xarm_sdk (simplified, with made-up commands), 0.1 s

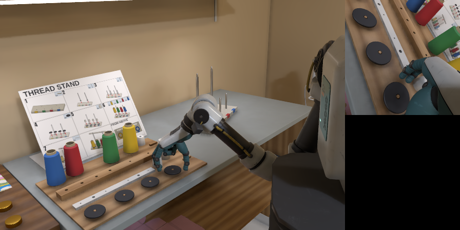R 462 -224 30, 0 0 -100, 98 17 0, 68, tips 15 6 124, 23 88 125, 6 89 125, -10 40 66, -21 39 59. Base. Camera 192 614 523, 28 -90 -34, -96 -28 -5
arm.set_servo_cartesian([462.1, -224.0, 30.3, -180.0, 0.1, 100.0])
arm.set_gripper_position(600)
arm.move_thumb(15.0, 5.8, 124.3)
arm.move_index(23.2, 88.5, 125.3)
arm.move_middle(6.1, 88.8, 125.1)
arm.move_ring(-10.0, 40.0, 65.7)
arm.move_little(-20.9, 38.9, 59.4)
base.move(0.0, 0.0, 0.0)

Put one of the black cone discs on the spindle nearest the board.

arm.set_servo_cartesian([461.8, -223.9, 24.7, -180.0, 0.1, 100.0])
arm.set_gripper_position(535)
arm.move_thumb(15.0, 11.8, 124.3)
arm.move_index(23.2, 86.1, 125.3)
arm.move_middle(6.1, 86.5, 125.1)
arm.move_ring(-10.1, 40.1, 66.2)
arm.move_little(-21.1, 39.1, 59.1)
base.move(0.1, 0.1, 0.0)
